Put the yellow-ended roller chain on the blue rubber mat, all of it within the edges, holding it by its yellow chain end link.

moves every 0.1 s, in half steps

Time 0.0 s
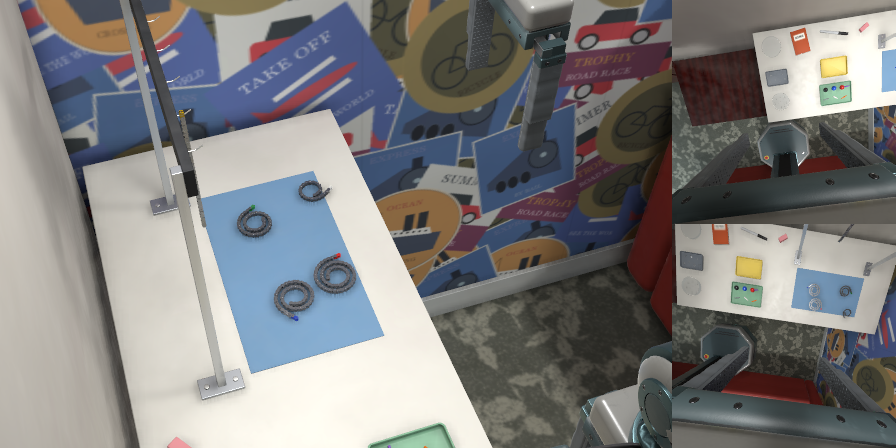C550 R546674441500600500469500595128e607643487 L554682314500600500468500595128e589616236

R504498498500500500460 L504498498
R496498500499500503460
R483498502498500505460
R458500506496500513460
R430502509493500522460
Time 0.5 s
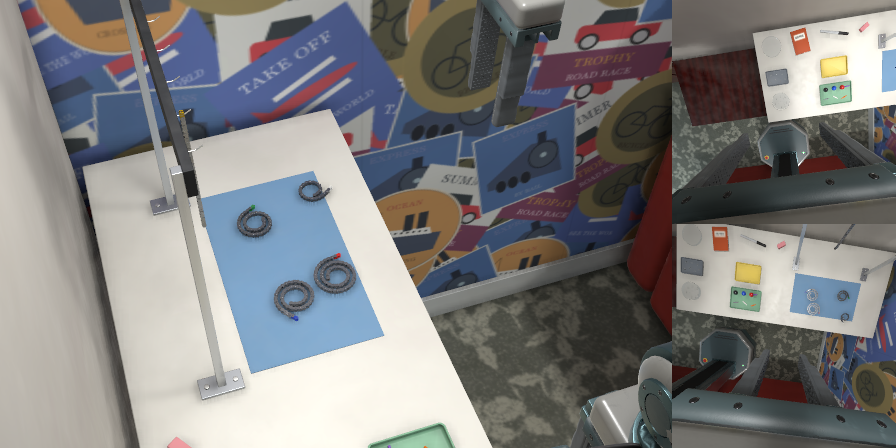C550 R541674441496600498469500595044e607643487 L554682314500600500468500595128e589616236

R404504514491500530473
R383504518489500535500
R371504520489500540500
R363502520488500542500
R361502519486500543500
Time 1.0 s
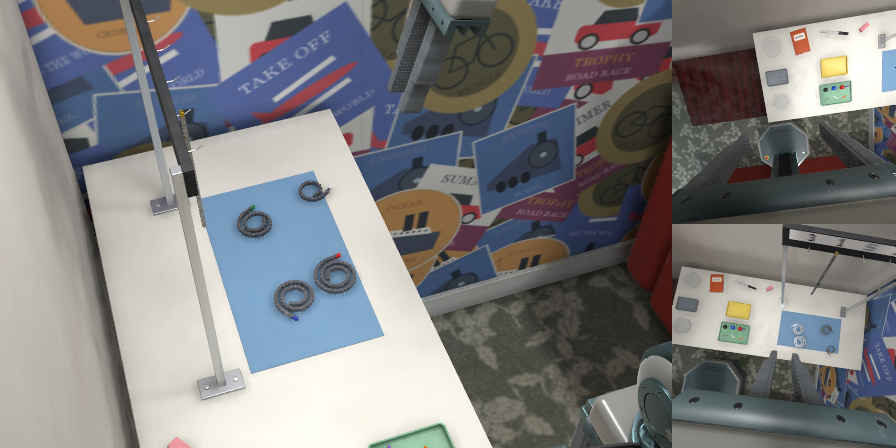C550 R516676445472595490469501595026e606645486 L554682314500600500468500595128e589616236

R363502518486500543500
R363502518486500543500
R362502516489502544500
R362502513489502544500
R363504511486502543500
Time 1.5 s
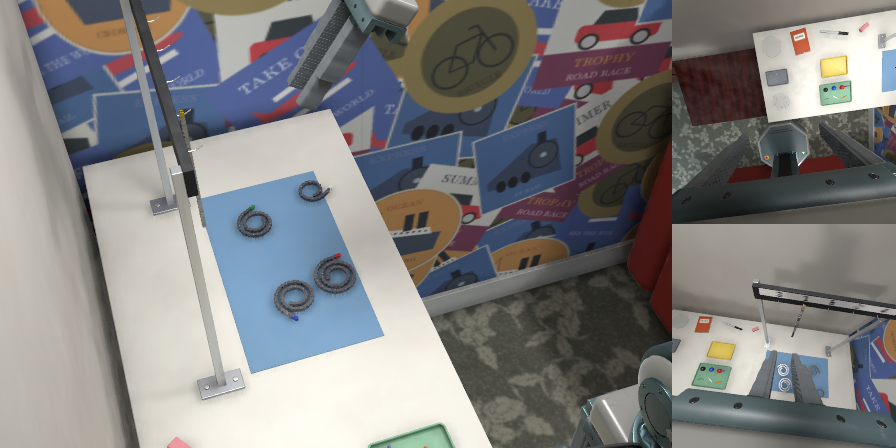C550 R487677449446582482469500595026e601651484 L554682314500600500468500595128e590616236

R370506507488500542500
R379508502489500540500
R402508497491502534500
R431506493492502524500
R461504494497502515500
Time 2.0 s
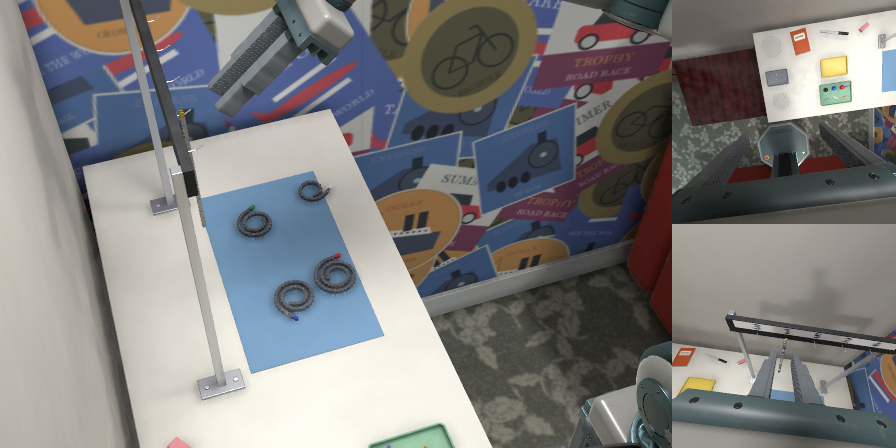C550 R465679450429566476469500595026e594661479 L554682314500600500468500595128e590616236

hold
R496498497500500504500
hold
hold
R502496499
R501496497
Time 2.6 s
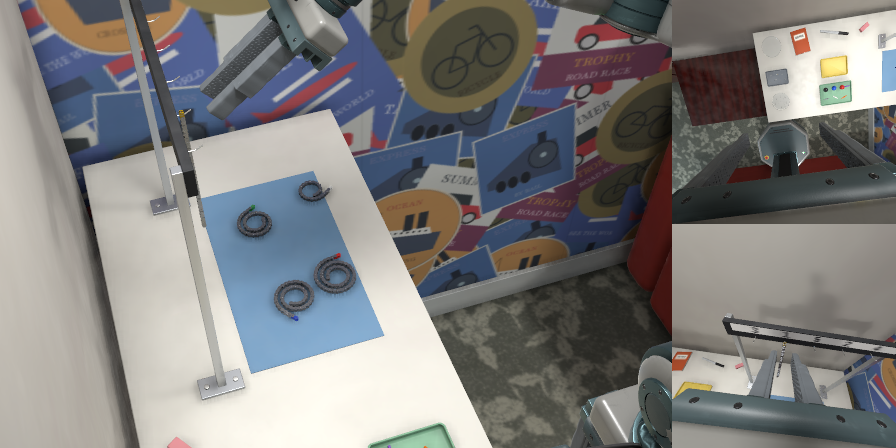C550 R463680449427564476469500595026e593662478 L554682314500600500468500595128e590616236

R492500493
R480506488
R472510485
R468510483
R475508486
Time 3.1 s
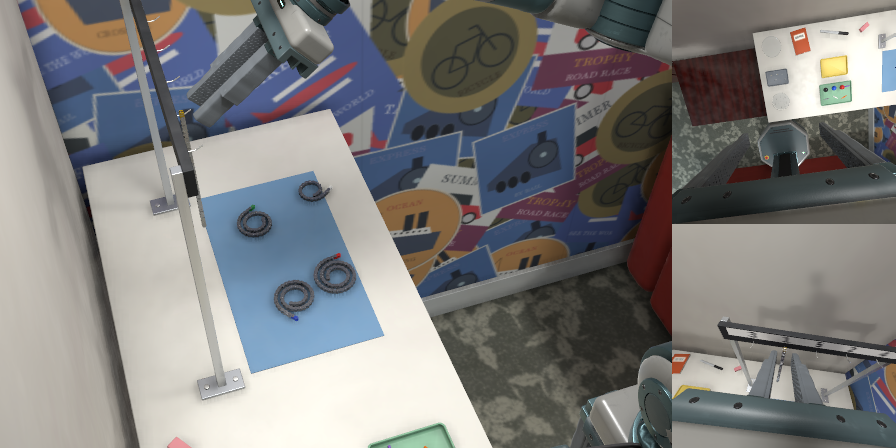C550 R459682447428565476468500595026e588665474 L554682314500600500468500595128e590616236

R481504490
R489502492
hold
hold
hold
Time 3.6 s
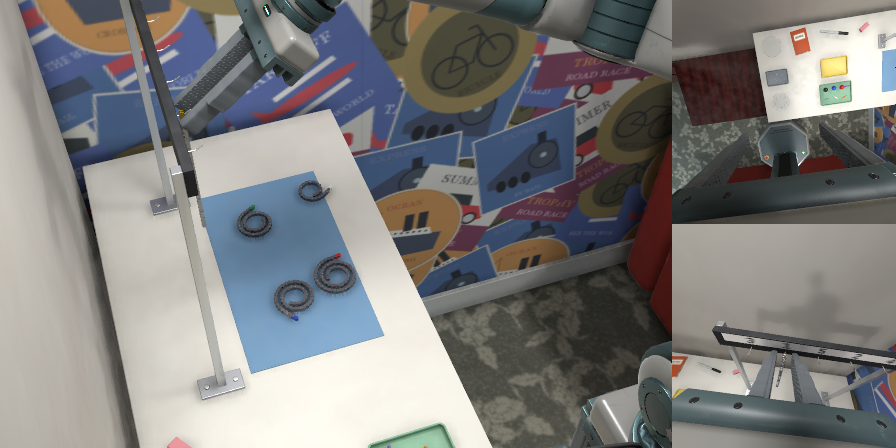C550 R456682446427564476468500595026e585667472 L554682314500600500468500595128e590616236

R504498498498500501474
hold
hold
hold
hold
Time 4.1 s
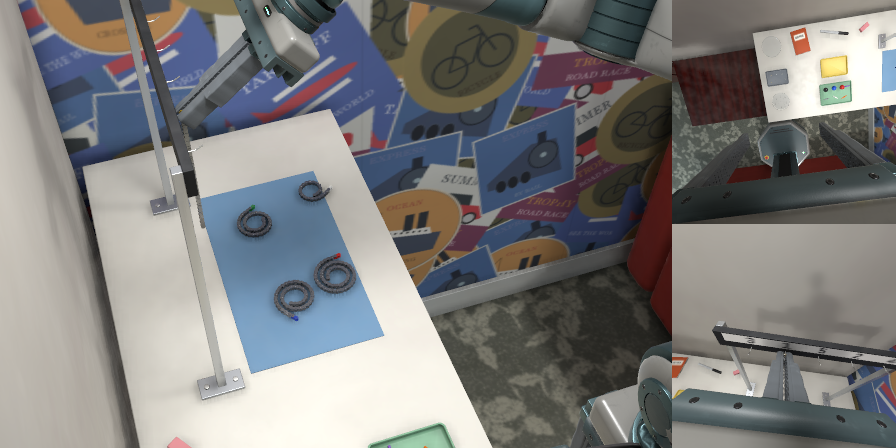C550 R456683446427564475468500595004e585667472 L554682314500600500468500595128e590616236

R504496500
R509496500
R514492502
R520488503
R526484507
R531482508
